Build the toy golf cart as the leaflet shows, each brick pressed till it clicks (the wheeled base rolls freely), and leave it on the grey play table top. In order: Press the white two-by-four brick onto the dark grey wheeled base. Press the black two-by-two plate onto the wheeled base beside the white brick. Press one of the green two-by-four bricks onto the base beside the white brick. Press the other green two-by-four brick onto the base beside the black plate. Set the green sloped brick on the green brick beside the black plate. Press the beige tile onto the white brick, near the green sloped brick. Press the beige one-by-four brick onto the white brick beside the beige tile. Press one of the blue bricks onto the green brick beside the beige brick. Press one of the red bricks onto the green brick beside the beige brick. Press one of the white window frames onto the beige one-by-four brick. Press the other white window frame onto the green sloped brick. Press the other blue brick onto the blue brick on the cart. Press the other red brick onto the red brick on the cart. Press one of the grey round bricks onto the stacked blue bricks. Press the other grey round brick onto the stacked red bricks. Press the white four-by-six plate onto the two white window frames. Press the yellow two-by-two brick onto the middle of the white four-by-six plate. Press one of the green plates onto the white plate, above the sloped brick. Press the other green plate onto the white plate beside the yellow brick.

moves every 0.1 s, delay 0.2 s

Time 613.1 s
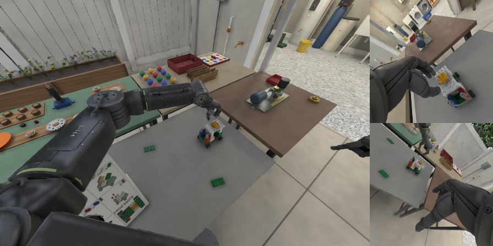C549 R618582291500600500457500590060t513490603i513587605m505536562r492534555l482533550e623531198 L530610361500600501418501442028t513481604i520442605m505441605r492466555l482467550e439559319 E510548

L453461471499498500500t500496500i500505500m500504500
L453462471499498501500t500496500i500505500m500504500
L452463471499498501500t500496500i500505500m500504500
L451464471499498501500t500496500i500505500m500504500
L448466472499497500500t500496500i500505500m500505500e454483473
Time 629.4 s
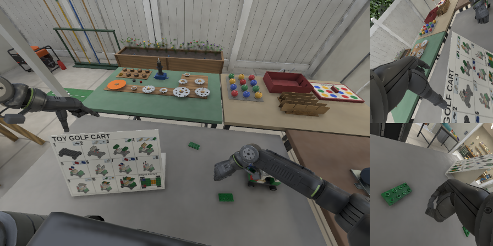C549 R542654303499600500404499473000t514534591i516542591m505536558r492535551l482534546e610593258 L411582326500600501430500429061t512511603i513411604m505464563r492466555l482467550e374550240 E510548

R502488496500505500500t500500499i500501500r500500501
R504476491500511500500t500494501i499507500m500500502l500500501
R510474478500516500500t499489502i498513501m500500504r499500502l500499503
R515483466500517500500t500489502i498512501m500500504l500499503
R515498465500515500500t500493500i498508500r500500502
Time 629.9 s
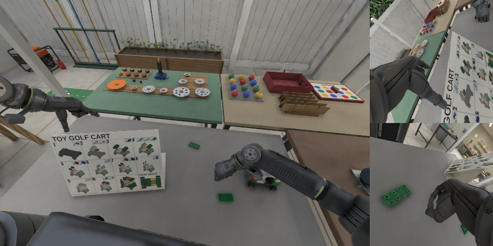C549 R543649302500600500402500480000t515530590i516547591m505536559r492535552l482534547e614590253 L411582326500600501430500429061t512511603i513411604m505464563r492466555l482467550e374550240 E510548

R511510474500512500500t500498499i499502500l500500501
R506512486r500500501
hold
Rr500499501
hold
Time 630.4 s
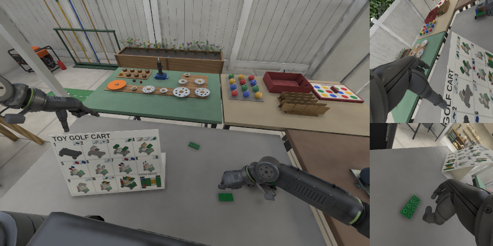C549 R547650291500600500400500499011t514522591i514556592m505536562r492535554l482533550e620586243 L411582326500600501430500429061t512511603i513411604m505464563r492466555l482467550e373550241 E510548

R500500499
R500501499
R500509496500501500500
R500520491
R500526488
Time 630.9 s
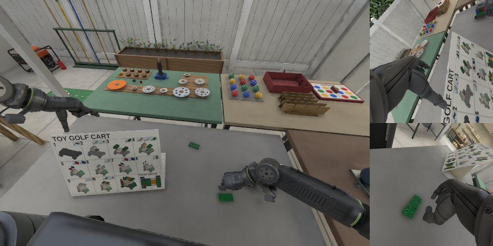C549 R547651291500600500400500499011t514522590i514556592m505536562r492534555l482533550e620587243 L411582326500600501430500429061t512511603i513411604m505464563r492466555l482467550e374550241 E510548

R500527488
R500522491
R500518494
R500514497
R500513498
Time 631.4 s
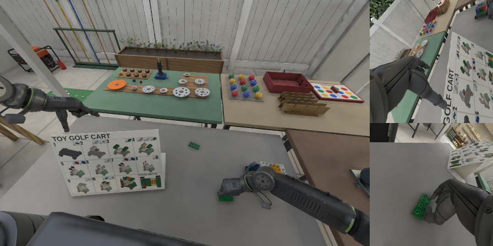C549 R547661287500600500400500500011t514522590i514556592m505536562r492534555l482533550e618590241 L411582326500600501430500429061t512511603i513411604m505464563r492466555l482467550e374550241 E510548

R500509499
hold
Ri500501500
Ri500496500
hold
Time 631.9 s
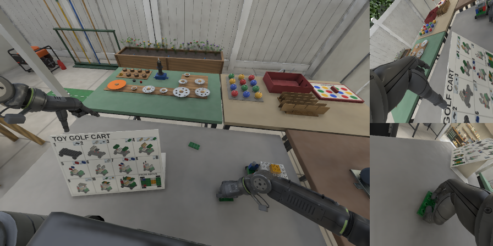C549 R547664287500600500400500500011t514522590i514555591m505536562r492534555l482533550e617592241 L411582326500600501430500429061t512511603i513411604m505464563r492466555l482467550e374550241 E510548

Ri500496501
Ri501496501
Ri500499500
Rt500503500i500498499m500500499r500500499
R501502499m500500498r500500498l500500498
R501500499m500500497r500500497
R500499499l501500498
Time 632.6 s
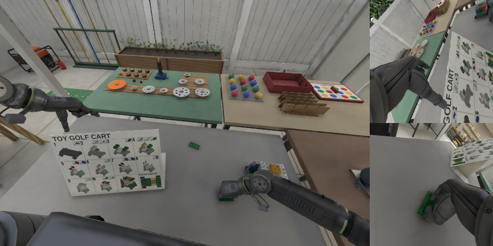C549 R547664287500600500400500500008t515523590i515552592m505536561r492534554l482533549e617591241 L411582326500600501430500429061t512511603i513411604m505464563r492466555l482467550e374550241 E510548

hold
Rt500501499m500500498r500501499l500501499
hold
hold
R501486499500504500500t500502499i500497499r500500499l500500499
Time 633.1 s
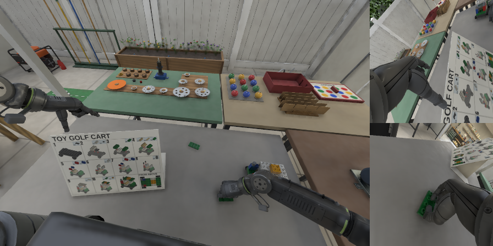C549 R547664287500600500400500500007t514524590i515552592m506536558r492534552l482534547e617591241 L411582326500600501430500429061t512511603i513411604m505464563r492466555l482467550e374550241 E510548

R503473500500508500500
R507463501500514500500
R511462502500519500500
R517463504500522500500
R522465506500523500500
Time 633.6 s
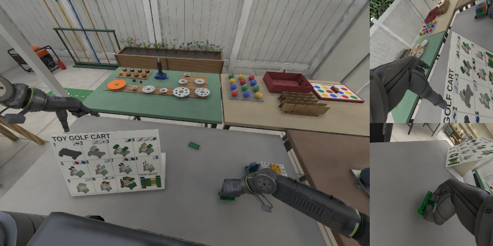C549 R548655287500600500401500511007t514525590i515551592m506536557r492534551l482534546e622585237 L411582326500600501430500429061t512511603i513411604m505464563r492466555l482467550e374550241 E510548

R525466507500524500500
R526467507500524500500
R526467506500524500500
R526467506500523500500
R526468506500523500500
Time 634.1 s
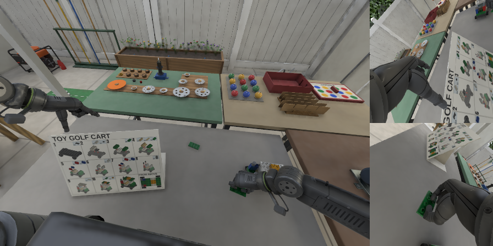C549 R559639291500600500412500548007t514525590i515551592m506536557r492534551l482534546e628572229 L411582326500600501430500429061t512511603i513411604m505464563r492466555l482467550e373550241 E510548

R527470507500523500500
R528473507500524500500
R528476508500524500500
R529480508500524500500
R530484508501523500500
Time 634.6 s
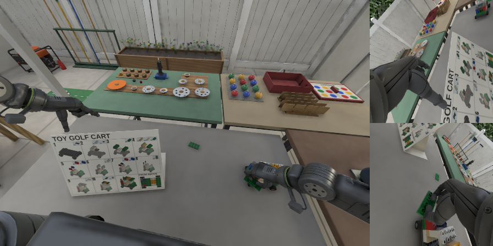C549 R571626294500600499434501575007t514525590i515551592m506536557r492534551l482534546e631559222 L411582326500600501430500429061t512511603i513411604m505464563r492466555l482467550e373550241 E510548

R532488508501523500500
R533492508501523500500
R534496508500523500500
R534500509500524500500
R535504509500524499500
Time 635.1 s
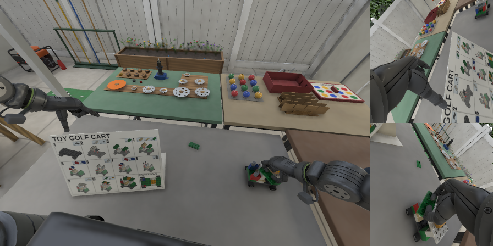C549 R583621298500600500461500592007t514525590i515551592m506536557r492534551l482534546e631550218 L411582326500600501430500429061t512511603i513411604m505464563r492466555l482467550e373550241 E510548

R536507509500524499500
R537511510500523499500
R537513510500523500500
R533513509500520500500
R528511506501517499500
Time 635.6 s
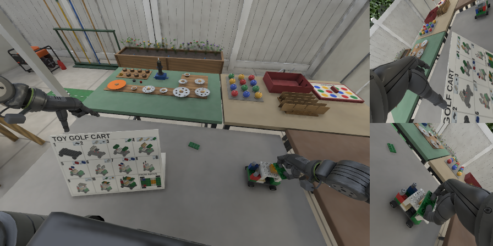C549 R598624302500600500495500600007t514525590i515551592m506536557r492534551l482534546e631550218 L411582326500600501430500429061t512511603i513411604m505464563r492466555l482467550e373550241 E510548

R517506504501511499500
R508503501
hold
hold
hold
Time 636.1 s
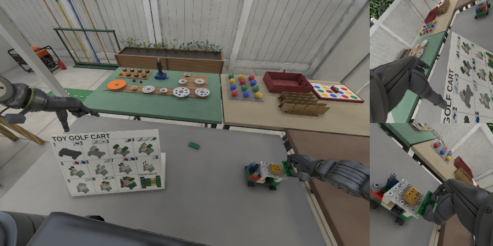C549 R607628305500600500515500599007t514525590i515551592m506536557r492534551l482534546e631552219 L411582326500600501430500429061t512511603i513411604m505464563r492466555l482467550e373550241 E510548

R500499499
L502498499
L512492500499498498500
L526486502497497497500
L543487504495495495500
L555493506495495495500
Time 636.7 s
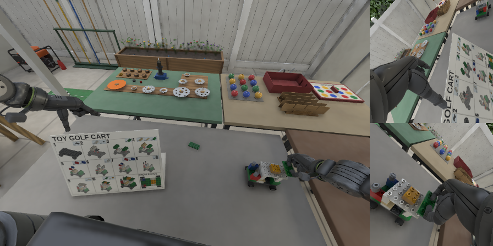C549 R607627305500600500515500599007t514525590i515551592m506536557r492534551l482534546e631552219 L417579327502600499432500427061t512511603i513411604m505464563r492466555l482467550e373549243 E510548

L563498507495495494500
L565499507495495494500
L566499506495495493500
L565500506496494493500
L565500506496494493500
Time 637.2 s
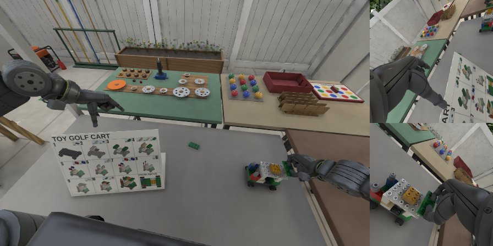C549 R607627305500600500515500599007t514525590i515551592m506536557r492534551l482534546e631552219 L444578330510599491438499422061t512511603i513411604m505464563r492466555l482467550e375548259 E510548

L565500506496494493500
Re500500499 L565499505496494493500e523498551
L565499503496495493500e527496550
L565499500496495493500
L565500498496494493500
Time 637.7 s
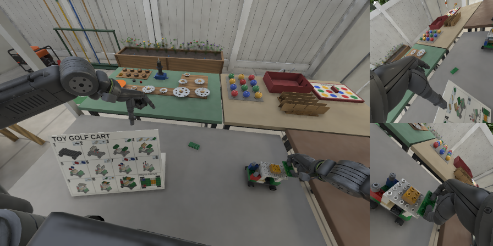C549 R607627305500600500515500599007t514525590i515551592m506536557r492534551l482534546e631552218 L472579333521597486444500417061t512511603i513411604m505464563r492466555l482467550e384548281 E510548

L565500495496494493500
L565500494497494493500
L564500491497494493500e543500540
L564500490497494492500e546501537
L563500487496494492500e550501534
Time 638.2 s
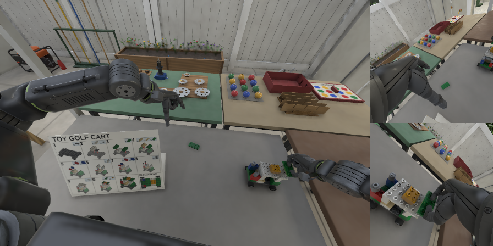C549 R607628305500600500515500599007t514525590i515551592m506536557r492534551l482534546e630552218 L501579331531593482452500412061t512511603i513411604m505464563r492466555l482467550e400548301 E510548

L563499485497494492500e551503531
L562500483497494492500e555505528
L562500482497494492500e557506524
L561500480497495493500e558506520
L561500479497495493500e560505517
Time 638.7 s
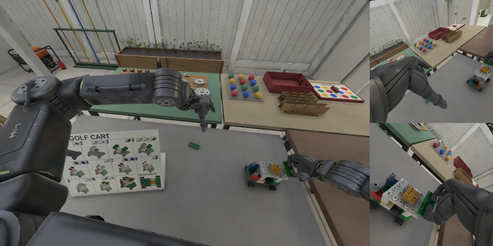C549 R607628305500600500515500599007t514525590i515551592m506536557r492534551l482534546e630552218 L529579325543588481459500409061t512511603i513411604m505464563r492466555l482467550e423549315 E510548

L560500479497494493500
L560500479498494492500
L560504479498494492500
L558509480498494491500e558515498
L552523482497493491500
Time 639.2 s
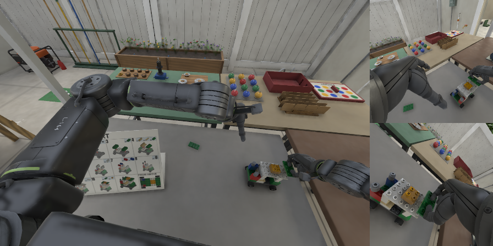C549 R607627305500600500515500599007t514525590i515551592m506536557r492534551l482534546e630552218 L554578317552583481466500406061t512511603i513411604m505464563r492466555l482467550e449552320 E510548

L542537485497492490500
L527552490498492490500
L513561495498493490500e509550488
L503566498499494491500e498551487
L498568499499494492500e494550485
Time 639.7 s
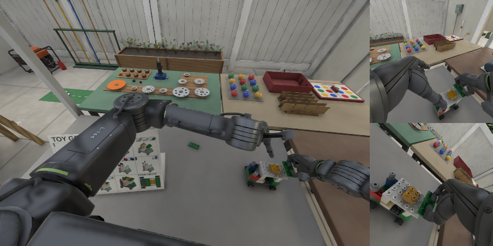C549 R607628305500600500515500599007t514525590i515551592m506536557r492534551l482534546e630552218 L572595311565574484476500403061t512511603i513411604m505464563r492466555l482467550e464567317 E510548

L497568498499494493500e494551481
L497567499499494493500e494549478
L498567499499496494500e495545476
L498566499499497496500e497540476
L497562499e500534477
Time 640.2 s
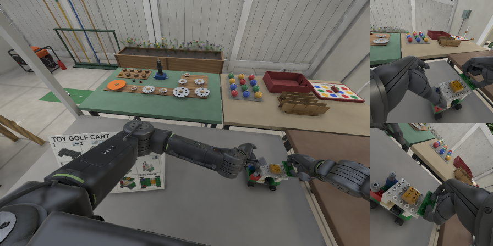C549 R607628305500600500515500599007t514525590i515551592m506536557r492534551l482534546e630552218 L572624311574566488484500401061t512511603i513411604m505464563r492466555l482467550e462588308 E510548

L498555499500499499500e503528479
L498545499e504521483
L498534499e504515486
L498520500e503509492
Le502504496
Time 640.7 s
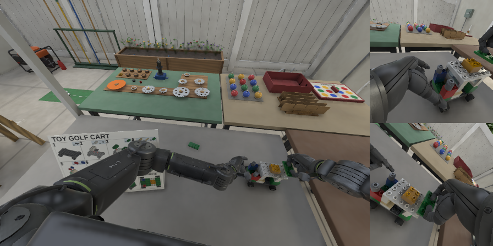C549 R607627305500600500515500599007t514525590i515551592m506536557r492534551l482534546e630552218 L572648311576564488485500401061t512511603i513411604m505464563r492466555l482467550e463600300 E510548

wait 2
L499499499
hold
L502502498
L507506498
L511509498
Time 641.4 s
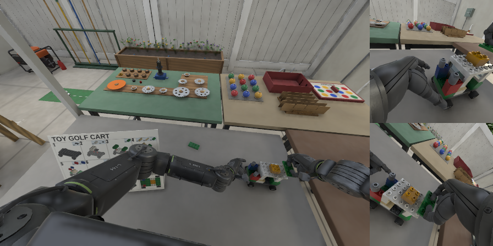C549 R607627305500600500515500599007t514525590i515551592m506536557r492534551l482534546e630552218 L572650311576565489485500401061t512511603i513411604m505464563r492466555l482467550e463601299 E510548

L512509497
L510508498e511508488
L508507498e509509487
L505505498
L503503498
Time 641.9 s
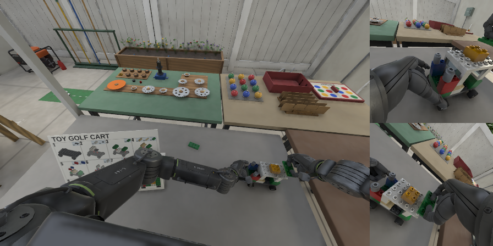C549 R607628305500600500515500599007t514525590i515551592m506536557r492534551l482534546e630552218 L577653310576564488485500401061t512511603i513411604m505464563r492466555l482467550e468604295 E510548

hold
hold
Lt500495501i499505501
Lt500489501i499511501
Lt500492501i500508501
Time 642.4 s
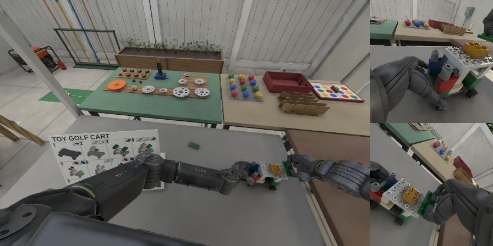C549 R607628305500600500515500599007t514525590i515551592m506536557r492534551l482534546e630552218 L578655310576565489485500401059t513509604i513412604m505464563r492466555l482467550e469605293 E510548

Lt500494500i500506500
Lt500497500i500502500
Lt500495501i500506501m500500499
Lt500490501i500511501m500500497r500500498l501499498
Lt501486500i501514500
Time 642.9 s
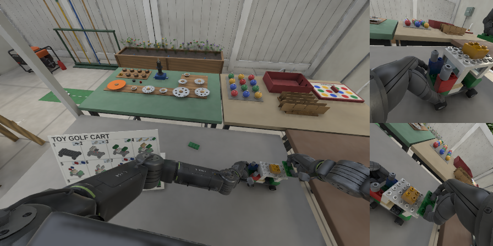C549 R607628305500600500515500599007t514525590i515551592m506536557r492534551l482534546e630552218 L578655310576565489485500401044t513500605i512423605m505464562r492466555l482467550e469605293 E510548

Lt501487500m500500497r500500497l501500498
Lt500486500i501512500m500500497l500500498
Lr500500498l500500498
Lm501500497r500500498l500500498
Lt501487500r500500498l500500498
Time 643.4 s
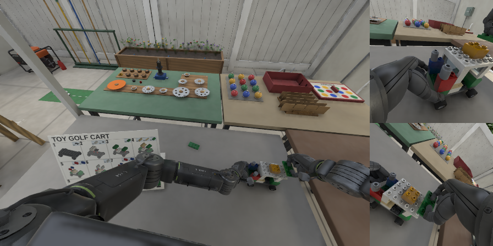C549 R607628305500600500515500599007t514525590i515551592m506536557r492534551l482534546e630552218 L578655310576565489485500401040t512497605i513426606m505464557r492466552l482467546e469605293 E510548

hold
Lm500500498r500500498l500499498
hold
R497503500
R494509502 Lm500499499r500499499l500499499
R493514503
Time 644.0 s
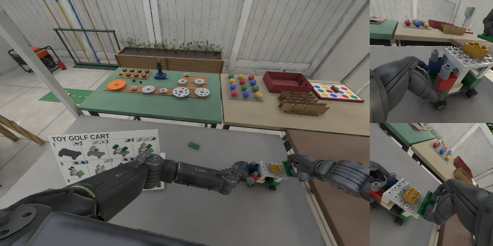C549 R607628305500600500515500599007t514525590i515551592m506536557r492534551l482534546e630552219 L578655310576565489485500401040t513497605i513426606m506463554r492466549l482466544e469605293 E510548

R494514502
R496511501 Lm500499499r499499499
R497506500
R497503500
hold
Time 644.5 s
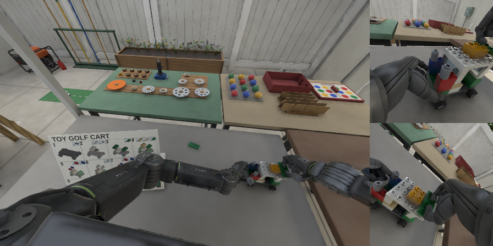C549 R605633306500600500515500599007t514525590i515551592m506536557r492534551l482534546e630557221 L578655310576565489485500401041t513497605i513426606m506462553r492465548l482465543e469605293 E510548

R498500500
hold
R499501499
R499501499
R499502499
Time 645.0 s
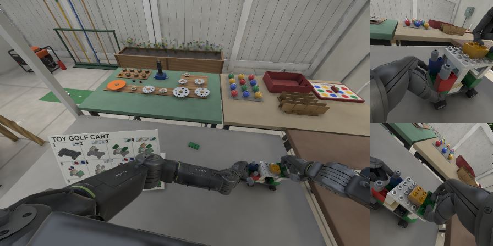C549 R604634306500600500515500599007t514525590i515551592m506536557r492534551l482534546e630557221 L578655310576565489485500401041t513497605i513426606m506462553r491465547l482465543e469605293 E510548

R498501498
hold
R499501498
hold
R499501499
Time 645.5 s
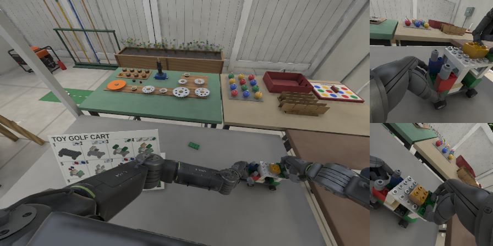C549 R604634306500600500515500599007t514525590i515551592m506536557r492534551l482534546e630558221 L578655310576565489485500401041t513497605i513426606m506462553r491465547l482465543e469605293 E510548

R499502500
R499504500
R499506499
R499508499 L499499500
R499510499
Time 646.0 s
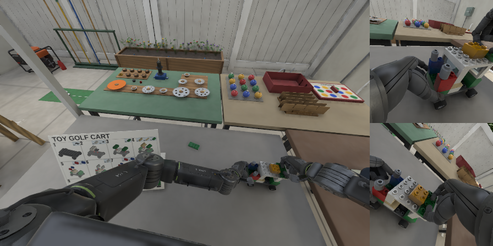C549 R605635306500600500515500599007t514525590i515551591m506536557r492534551l482534546e630558222 L578655310576565489485500401041t513497605i513426606m506462553r491465547l482465543e470605293 E510548

R499512499
R499513499
R500515499
R500516500
hold
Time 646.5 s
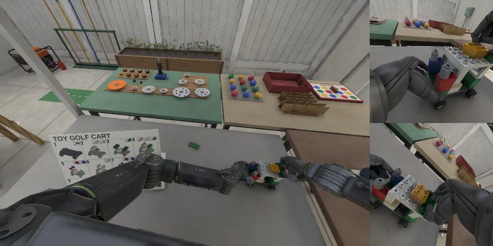C549 R605636307500600500515500599006t514525589i515552591m506536557r492534551l482534546e631559223 L578654311576564489485500401041t512497605i512426606m506462553r491465547l482465543e470605294 E510548

hold
hold
hold
hold
hold
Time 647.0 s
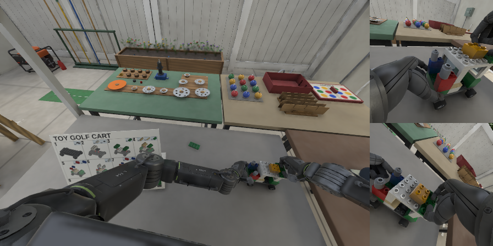C549 R605636307500600500515500599006t514525589i515552591m506536557r492534551l482534546e631559223 L578654311576564489485500401041t512497605i512425606m506462553r491465547l482465543e471605294 E510548

R501515501494500501500
R501515501488500502500
R501515501488500503500
R500515500493500502500
R500515499502501500500
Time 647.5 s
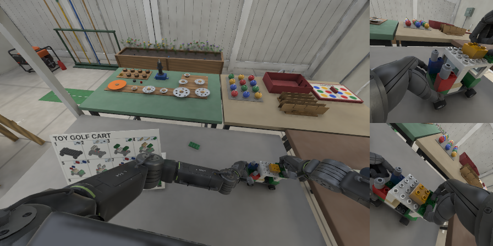C549 R605636307499600491514509599007t515524590i515550590m506536557r492534551l482534546e631561225 L578654311576564489485500401041t512497605i512425606m506462553r491465547l482465543e471605294 E510548

R500515497510501499500
R501515496515501498500
R500515496516501498500
R499515498512500499500
R500514500506500500500
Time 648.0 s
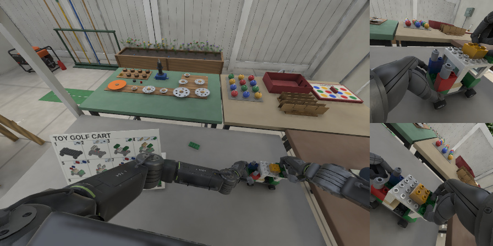C548 R605636307502600508515492598006t513527588i515553592m506536557r492534551l482534546e631558222 L578654311576564489485500401041t513497605i512425606m506462553r491465547l482465543e471605294 E510548

R501507502496500502500
R501500503489500502500t500499503i501495499
R500498502489499502500t500498504i500497500m500500501r500500501l501500501
Rt500496504i500502501m500500503r500500503l500500501
Rt499496503i499505501m500500505r500499504l500500502
